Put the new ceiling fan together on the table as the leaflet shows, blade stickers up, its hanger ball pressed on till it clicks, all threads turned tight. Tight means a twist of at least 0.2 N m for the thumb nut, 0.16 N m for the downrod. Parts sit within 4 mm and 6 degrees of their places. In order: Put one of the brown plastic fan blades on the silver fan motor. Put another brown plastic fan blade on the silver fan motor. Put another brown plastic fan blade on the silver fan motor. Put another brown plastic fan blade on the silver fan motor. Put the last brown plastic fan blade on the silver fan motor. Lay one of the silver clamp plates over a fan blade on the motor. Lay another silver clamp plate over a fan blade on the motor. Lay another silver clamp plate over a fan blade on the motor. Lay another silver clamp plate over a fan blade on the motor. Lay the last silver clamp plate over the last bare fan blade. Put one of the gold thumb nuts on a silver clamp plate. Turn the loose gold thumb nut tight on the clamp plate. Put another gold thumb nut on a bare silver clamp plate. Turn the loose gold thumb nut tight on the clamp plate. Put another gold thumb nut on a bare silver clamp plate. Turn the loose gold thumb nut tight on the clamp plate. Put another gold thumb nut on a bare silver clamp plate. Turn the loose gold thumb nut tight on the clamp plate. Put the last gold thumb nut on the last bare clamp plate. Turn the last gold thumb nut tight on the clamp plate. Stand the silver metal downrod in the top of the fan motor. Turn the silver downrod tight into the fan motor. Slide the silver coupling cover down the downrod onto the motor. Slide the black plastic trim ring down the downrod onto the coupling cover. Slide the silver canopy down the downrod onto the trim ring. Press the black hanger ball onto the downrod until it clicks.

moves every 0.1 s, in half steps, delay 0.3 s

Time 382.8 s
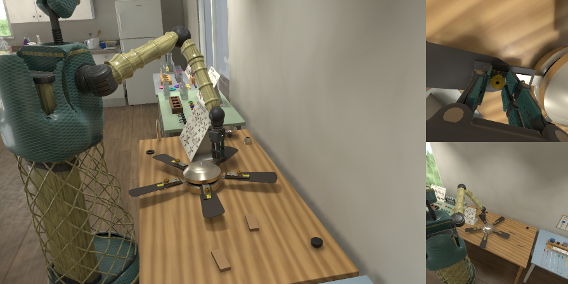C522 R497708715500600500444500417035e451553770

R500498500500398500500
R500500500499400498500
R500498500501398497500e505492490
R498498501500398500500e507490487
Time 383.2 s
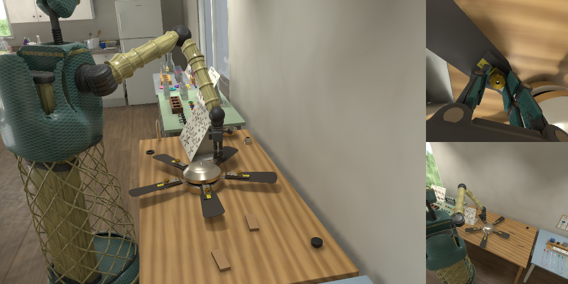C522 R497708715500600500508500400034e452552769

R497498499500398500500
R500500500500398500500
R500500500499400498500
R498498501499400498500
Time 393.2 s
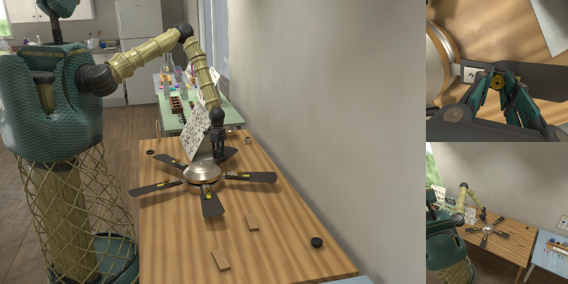C522 R497708715501600500564499576023e455548763

R499500503501604502500
R499500503503604501500
R499500503503606501500
R499500503503606501500
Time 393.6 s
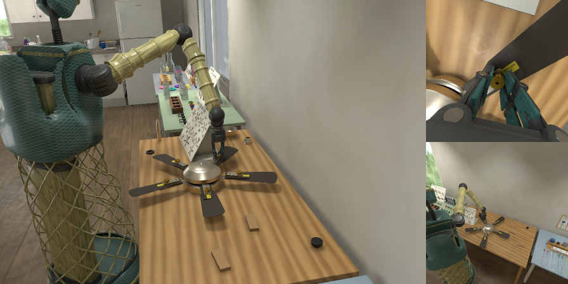C522 R497708715501600500600499509023e454550766

R499500503503604501500
R499500503503604501500
R499500503503604501500
R499500503503604501500e505500494
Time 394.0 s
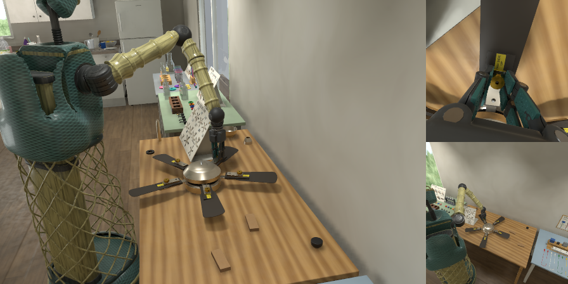C522 R497708715501600500576499435023e452552768

R501500502503604501500
R501500502503604501500
R501500502503602501500
R499500503503570501500
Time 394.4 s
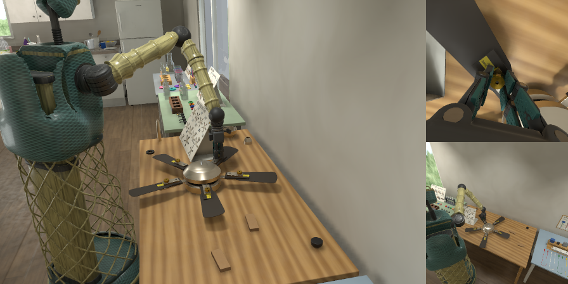C522 R497708715501600499509499400023e452553770

R498500501502530499500
hold
hold
R498500501502498499511
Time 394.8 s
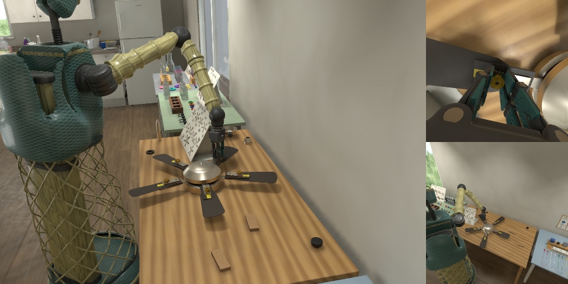C522 R497708715500600500444500417023e451554771

hold
R500498500
R500498500
R500498500500484500500
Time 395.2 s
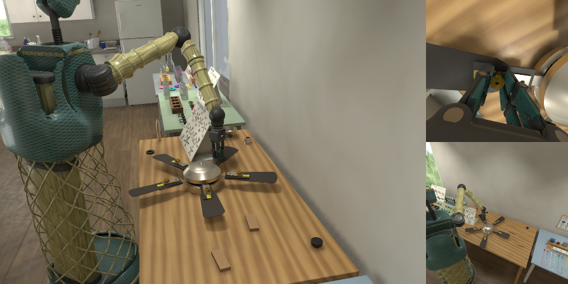C522 R497708715500600500442500418026e451554771

R500500500500446500500e504494492
R500500500500414500500
R498498501501402497500
R498498501501398497500
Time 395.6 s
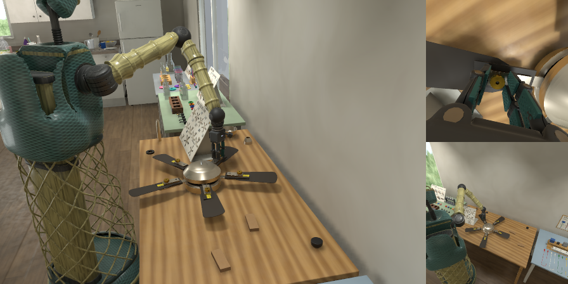C522 R497708715500600501446500416035e451554770

R498498501500398500500
R500498500500400500500
R500498500499400498500
R498500501499398498500e504490492
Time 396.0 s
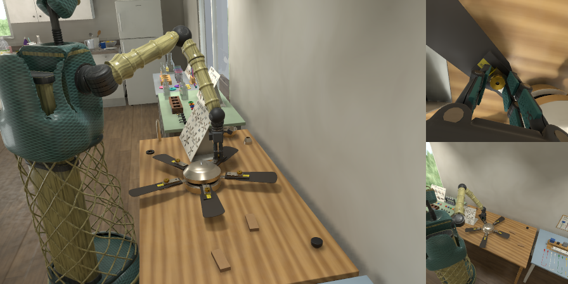C522 R497708715500600501513501401035e452553768

R498500501499400498500
R499498498500400500500
R499498498500400500500
R500500500499400498500
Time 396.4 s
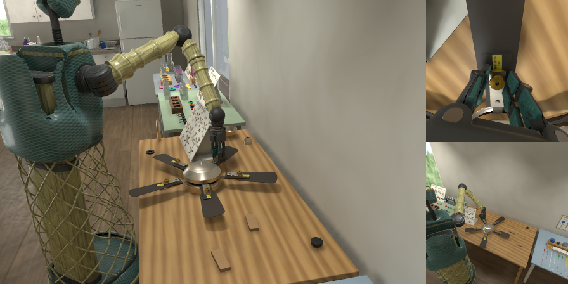C522 R497708715500600501578500437035e453552768

R498500501499400498500e514478472
R498498501500396500500e531460440
R500498500502396499500
R499498498502394499500e520476458
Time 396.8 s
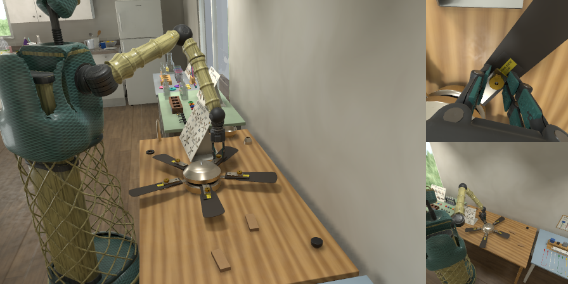C522 R497708715500600500600500507035e454551766

R498498501499394498500e516480464
R499498503499394498500e518478459
R498498501500396500500
R500498500500400500500e512486471
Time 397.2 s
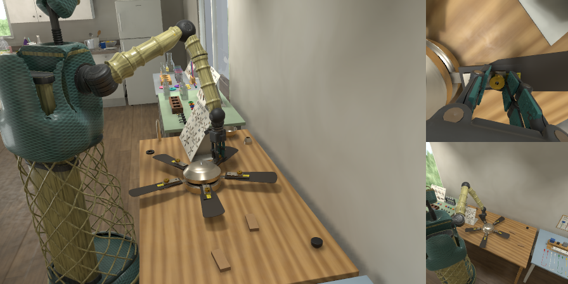C522 R497709715500600501566499575035e459544755

R500500500499408498500
R498500501499408498500
R498498501500400500500
R497498499500392500500
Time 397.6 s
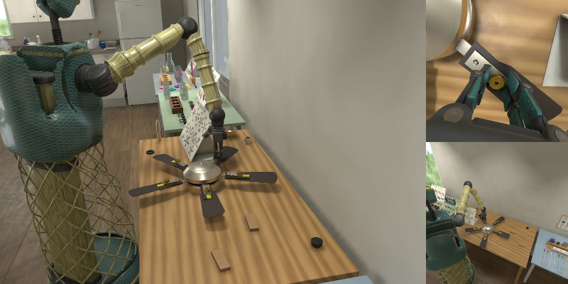C522 R497708715500600501493499600035e463540748

R500498500502390499500e527480425
R500498500502408499479
R500498500500450500500
hold
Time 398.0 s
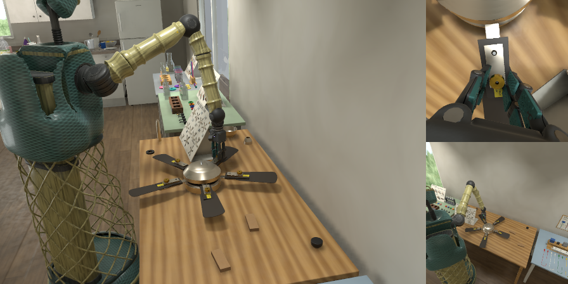C522 R497708715500600500427500569035e467536737

hold
hold
hold
R498498501500518500500
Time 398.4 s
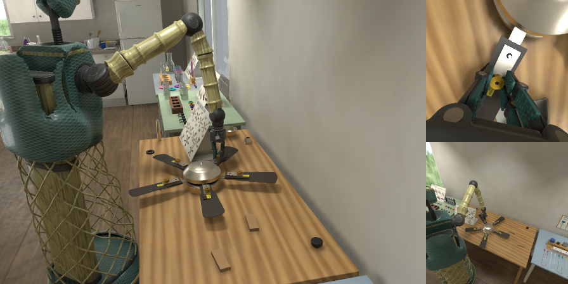C522 R497708715500600501405499531024e469535729

R498498501500560500500
R498498501500596500500e483512552
R499500503500610500500
R499500503500612500500e473524574
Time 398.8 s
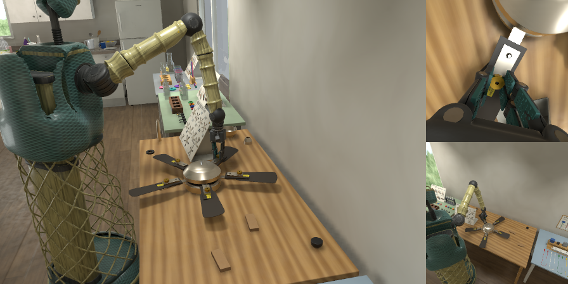C522 R497708715500600501407499536023e469535730

R499500503501610502500
R498500501501610502500e474528565
R498500501501606502500e479524553
R498500501501606502500e481524546
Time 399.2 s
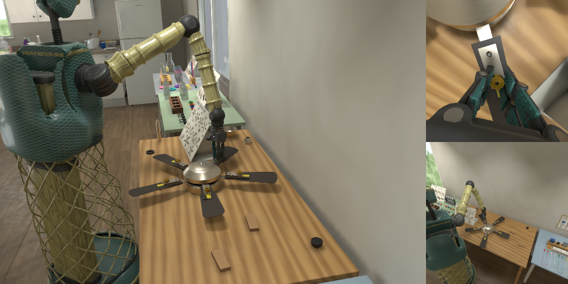C522 R497708715500600501458499591023e465538743

R498500501501606502500e483522539
R498500501501606502500e477528547
R499500503501604502500
R499500503501602502500
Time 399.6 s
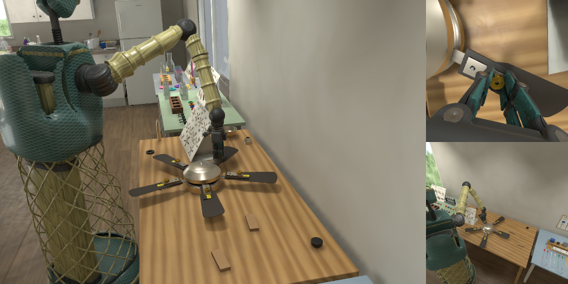C522 R497708715500600501537499593023e460544755

R499500503501600502500
R498500501501600502500
R499500503501602502500e495508510
R499500503501602502500
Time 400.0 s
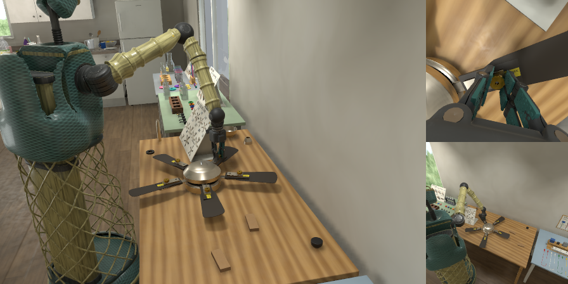C522 R497709715501600501592499539023e456549763

R499500503501600502500
R499500503501600502500
R499500503501600502500e501504502
R499500503501602502500
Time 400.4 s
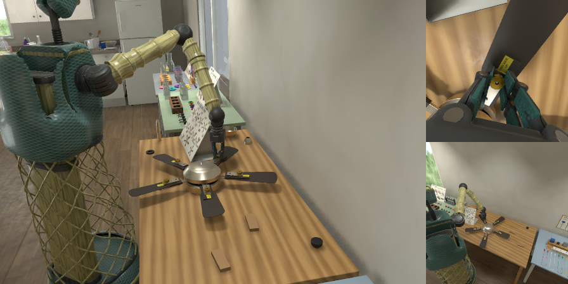C522 R497709715501600500594499465023e454551766

R499500503503602501500
R499500503503602501500
R499500503503598501500
R498498501500466500500
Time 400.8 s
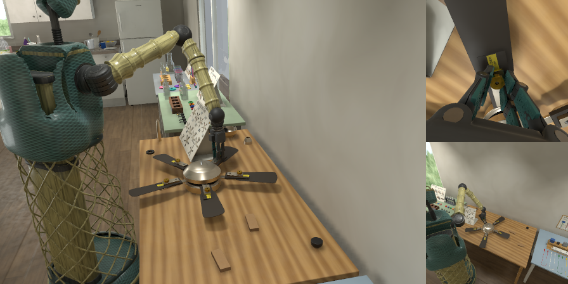C522 R497709715501600500545499411023e453552768

hold
R498498501
hold
hold
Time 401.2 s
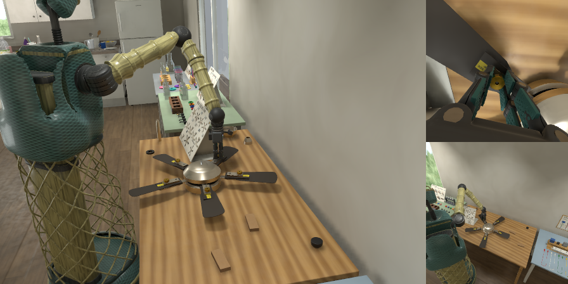C522 R497709715501600500500500400023e452553769

R498498501500522500500
R498498501500548500500
R498498501500556500500e501498497
R498498501500552500500
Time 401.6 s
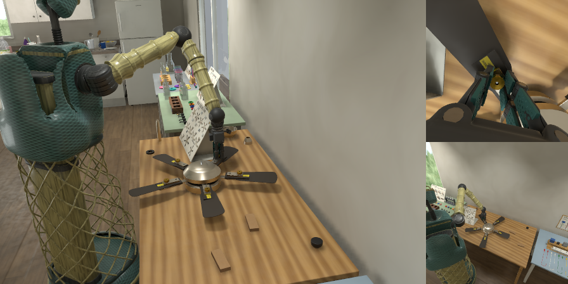C522 R497709715501600500522500402023e452553769

R498498501500544500500
R498498501500534500500
R498498501500526500500
R498498501500522500500
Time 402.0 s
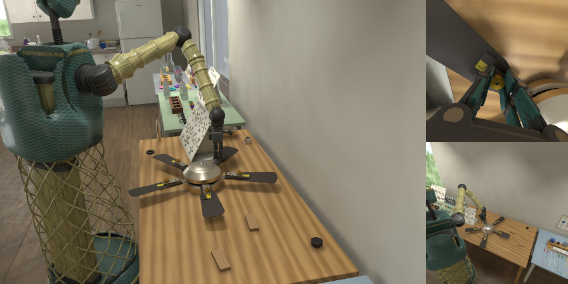C522 R497709715500600500488500401023e452553769

R498498501500516500500
R498498501500512500500
hold
hold
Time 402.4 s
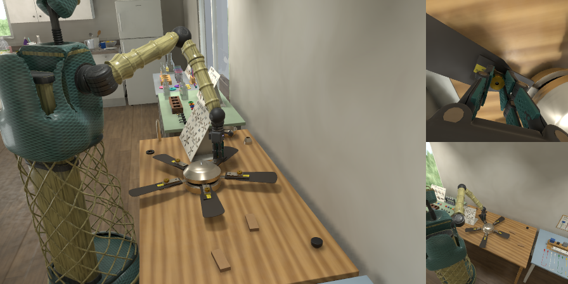C522 R497709715500600500469500405023e452554770

R498498501500504500515
hold
hold
hold
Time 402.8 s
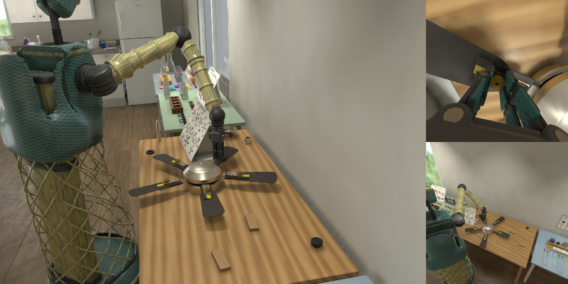C522 R497709715500600500465500406023e452554770

hold
hold
R498484501
R492468500
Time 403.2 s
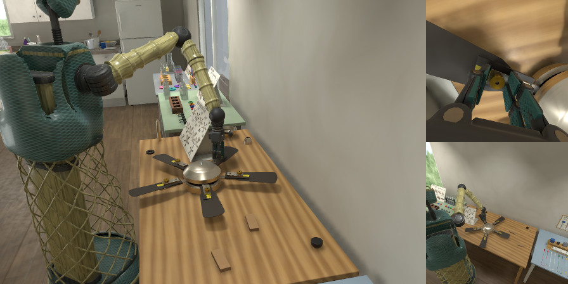C522 R497709715500600500464500407038e452554770

R468458504
R437458507500498500510
R404468516500496500500
R379482523500494500500
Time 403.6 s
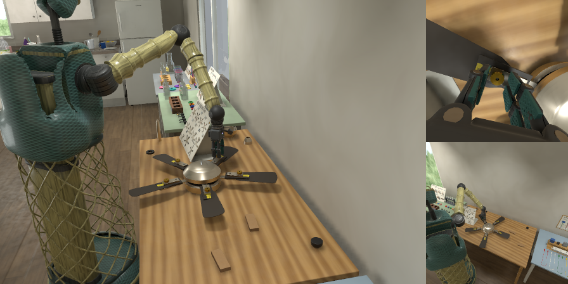C522 R496705715500600500464500407038e450551770

R369488531500494500500
R370488535500494500500
R375488542500494500500e418482553
R377488547501494502500e405488559
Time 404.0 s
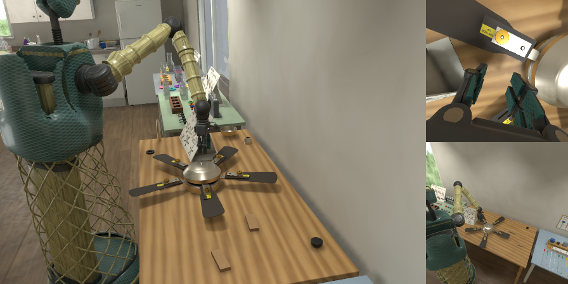C522 R474699719501600500467500406048e441541774

R378488557501494502500e393486559
R383488566501494502500e386480551
R392486578501494502500e384468537
R402486590501494502500
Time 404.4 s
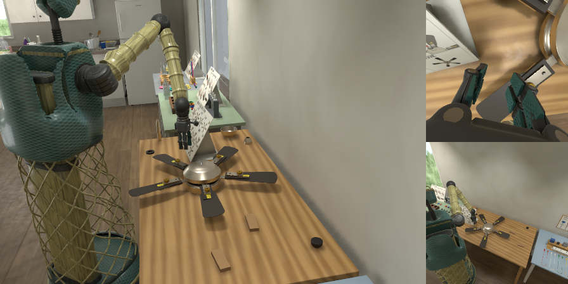C522 R447696729501600500471500404048e423537786

R407486597501494502500e426434490
R411486597501494502500e461424468
R415484602501494502500e473426460
R421484609503494501500e476438464
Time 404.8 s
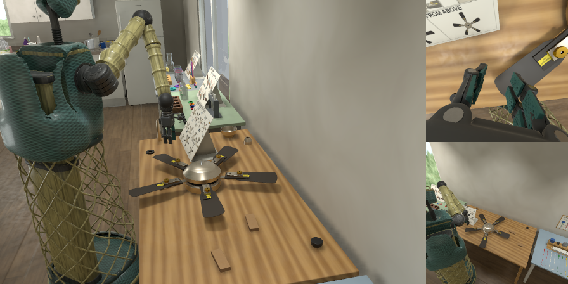C522 R425693746501600499475500403048e397531795

R432484618503492503500e497448463
R444486622501494504500
R459486628501494502500
R469486634503494501500
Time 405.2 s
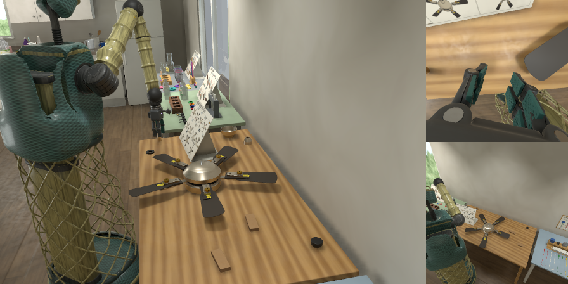C522 R407690768501600499480500402048e386517789

R476486636503494501500
R479486634503494501500e593520475
R487488632503496501500
R496490627503496501500
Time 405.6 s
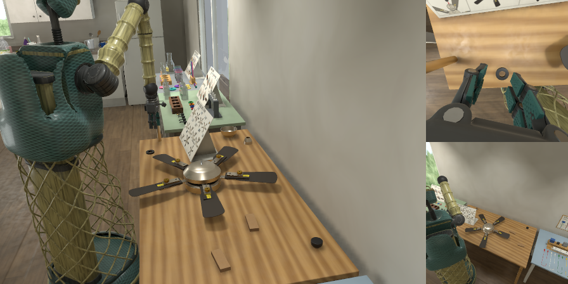C522 R398687795501600499485500401048e396510781

R499492609
R500492588502496499500e535534506
R500494559e524522503
R501496535e509514503
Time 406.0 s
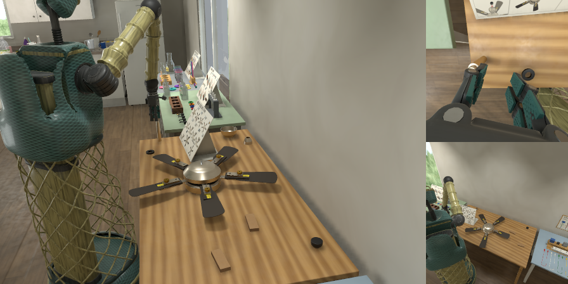C522 R396685823500600500488500401048e413516778

R501500516e501506504
hold
hold
hold
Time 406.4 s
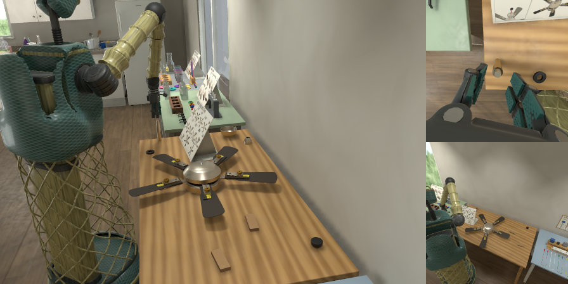C522 R396684834501600500490500401048e418522779

hold
hold
hold
R499500498
hold
